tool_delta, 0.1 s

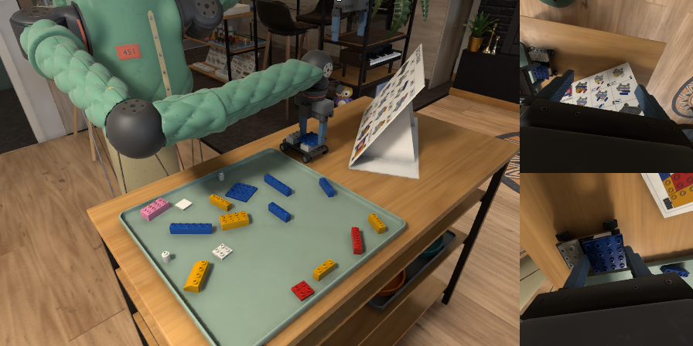R 142 488 932, 0 100 0, 64 0 -77, 63. L 282 258 1202, 0 100 0, 82 0 57, 110. Base. Camera 558, -2 55 83, 100 3 0

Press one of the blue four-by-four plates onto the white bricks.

R500500501500500500490 L500500500500500500500 B500500500
